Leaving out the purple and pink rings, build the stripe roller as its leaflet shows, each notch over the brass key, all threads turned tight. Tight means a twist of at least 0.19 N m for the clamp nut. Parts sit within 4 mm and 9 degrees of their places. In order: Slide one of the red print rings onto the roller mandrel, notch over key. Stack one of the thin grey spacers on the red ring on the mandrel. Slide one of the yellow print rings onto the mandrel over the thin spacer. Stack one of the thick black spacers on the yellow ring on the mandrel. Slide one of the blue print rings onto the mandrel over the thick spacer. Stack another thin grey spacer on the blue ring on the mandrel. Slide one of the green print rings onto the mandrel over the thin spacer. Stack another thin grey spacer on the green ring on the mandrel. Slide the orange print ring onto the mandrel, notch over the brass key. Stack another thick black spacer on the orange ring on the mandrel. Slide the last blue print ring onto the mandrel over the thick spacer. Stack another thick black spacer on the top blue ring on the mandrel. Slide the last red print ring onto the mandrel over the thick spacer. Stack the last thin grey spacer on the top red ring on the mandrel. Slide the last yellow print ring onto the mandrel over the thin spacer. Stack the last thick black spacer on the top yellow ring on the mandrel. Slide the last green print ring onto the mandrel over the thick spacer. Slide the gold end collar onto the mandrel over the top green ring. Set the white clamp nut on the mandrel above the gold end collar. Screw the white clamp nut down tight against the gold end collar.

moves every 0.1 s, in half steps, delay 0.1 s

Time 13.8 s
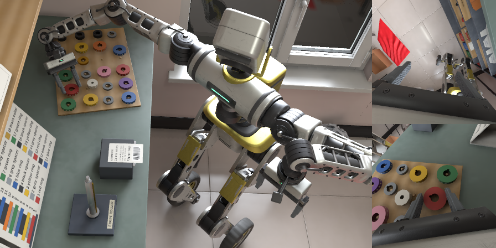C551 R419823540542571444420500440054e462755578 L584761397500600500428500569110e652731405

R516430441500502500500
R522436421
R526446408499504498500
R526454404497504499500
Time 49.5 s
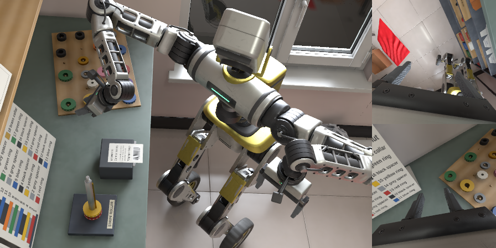C551 R436795499434571524535501594050e451732547 L585761397500600500428500570110e652732405

R459516602500510500500e541592626
R460518604500510500500e556590620
R460518604501508502500e571578604
R460520604501508502500e576560591
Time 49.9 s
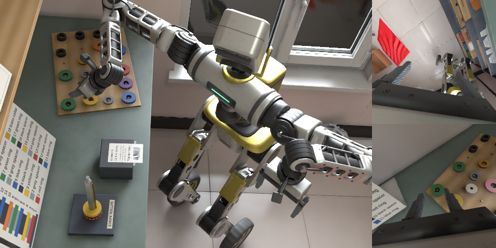C551 R427798521436572528541501591050e459749574 L585761397500600500428500569110e652732405

R460524604503508501500e579542577
R458524605503508501500e580534566
R459524602500508500500
R460524600498508501500
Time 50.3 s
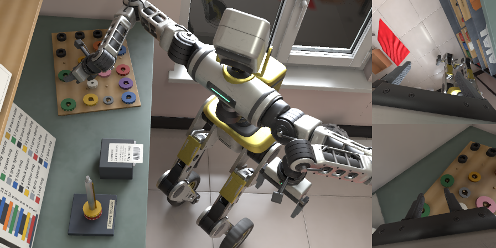C551 R418803543437571532546500589050e476760591 L585761397500600500428500570110e652731405

R461526602500508500500
R461524602501508502500e552514524
R461524602501508502500e542514517
R460524600500508500500e534510514
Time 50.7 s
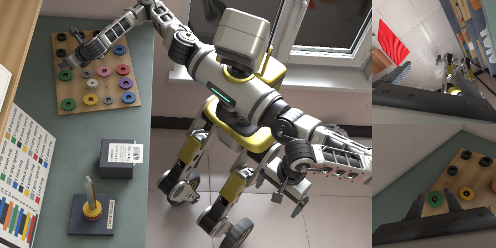C551 R409809567439571536552500586050e492764600 L585761397500600500428500570110e652732405

R462524595500508500500e520506507
R465522587500508500500e512506503
R474518570
R480512550501504502500
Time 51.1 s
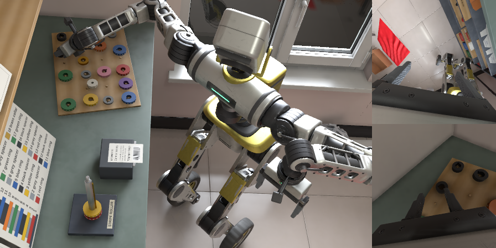C551 R402814584442571539556500583050e495765601 L585761397500600500428500569110e652731405

R486508534
R490506522500502500500
R495504513
R496500506
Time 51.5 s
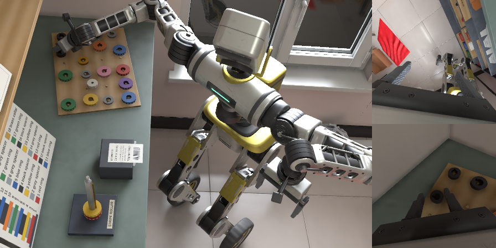C551 R399816591442571540557500582050e495765601 L585761397500600500428500570110e652731405

R499500503
hold
hold
R499516503
R495530504
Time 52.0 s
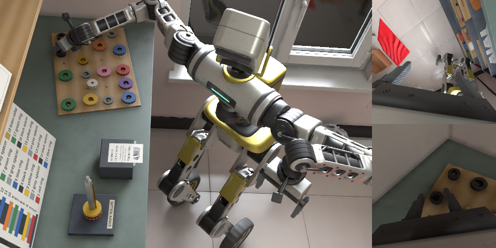C551 R399816592442571540557500582050e495765601 L585761397500600500428500570110e652731405

R494536502
R498534501
R500528500
R502518499
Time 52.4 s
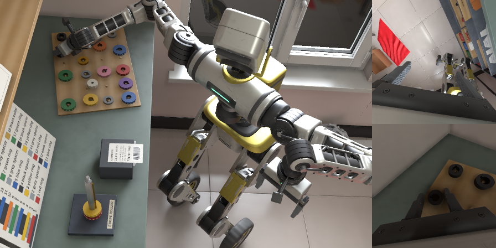C551 R399823592442571540557500582050e493765600 L585761397500600500428500569110e652731405

hold
R500502500
R500500500500500500460
R500500500500500500460
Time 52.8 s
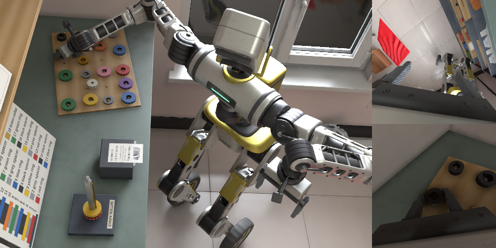C551 R399825592442571540557500582050e493765600 L585761397500600500428500569110e652731405

R500500500500500500461
hold
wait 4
R501474497e508502503
R502450490500496500500e516500506
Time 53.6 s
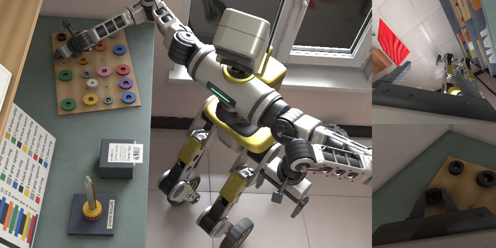C551 R399825592442571540557500582038e493765600 L585761397500600500428500569110e652731405

R510438463500484500500e521496508
R518436436501474502500e526494510
R525446415500466500500e523498508
R528460408500462500500e518496505
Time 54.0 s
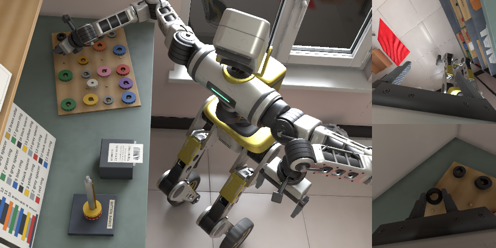C551 R401811582437570532546500589038e498765602 L585761397500600500428500569110e652731405

R528470403500460500500e513494505
R528472403500460500500e508496503
R528472403500460500500e500494500
R528472403500462500500e496492502
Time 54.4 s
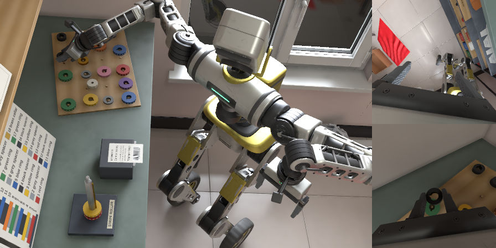C551 R407805564431571515522500598038e500764603 L585761397500600500428500570110e652731405

R528472403500462500500e488496497
R528470403500460500500
R529472405499460498500
R529472405499460498500
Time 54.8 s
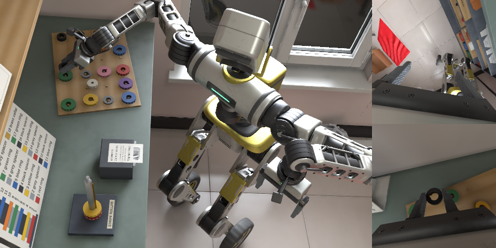C551 R413799544429570495493499600038e498762602 L585761397500600500428500570110e652731405

R530472402500460500500
R530472402500462500500e461498486
R531472404500462500500
R529472405500460500500
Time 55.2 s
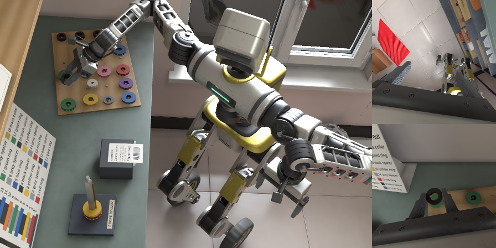C551 R420792521435571473462499592038e488760599 L585761397500600500428500569110e652731405

R531472404500460500500
R530470402498460501500
R531472404497460499500
R529472405499462498500
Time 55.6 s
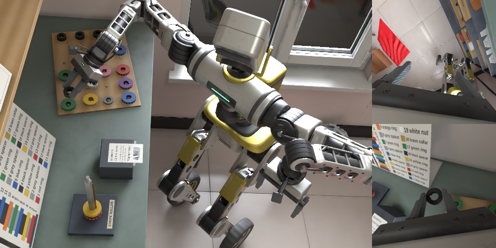C551 R426787503444571457439499579038e480757594 L585761397500600500428500569110e652731405

R531472404500462500500
R531470404500460500500
R531472406500460500500
R531470406498462501500
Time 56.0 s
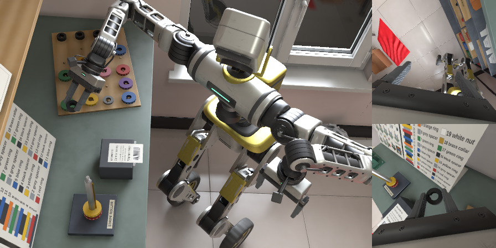C551 R433780480461571442417500556038e464752581 L585761397500600500428500570110e652731405

R531472406498462501500
R531470404500460500500
R531472404500460500500e459468424
R531472406500462500500
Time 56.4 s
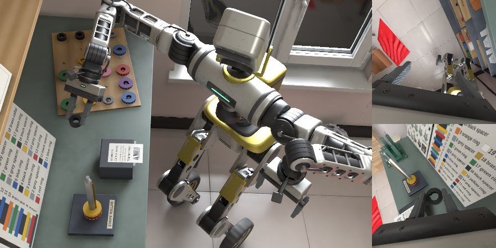C551 R439775462477571434406500533038e456748570 L585761397500600500428500570110e652731405

R530470409498462501500
R531472406500460500500
R532472403500460500500
R532474401498462501500
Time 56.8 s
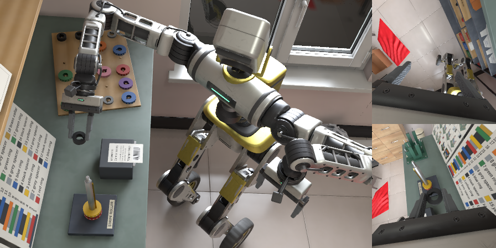C551 R446769442497571430400500504038e449742552 L585761397500600500428500569110e652731405

R531482404498466501500
R531488410498470501500
R527498425500478500500e503494420
R518504445500486500500e505496441
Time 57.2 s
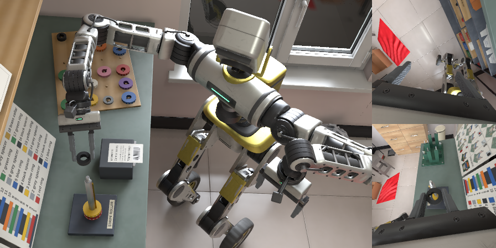C551 R454764419517571431403500476038e447740526 L585761397500600500428500569110e652731405

R510506463500492500500e505500465
R507504475500496500500
R504502485500498500500
R503502492498498501500
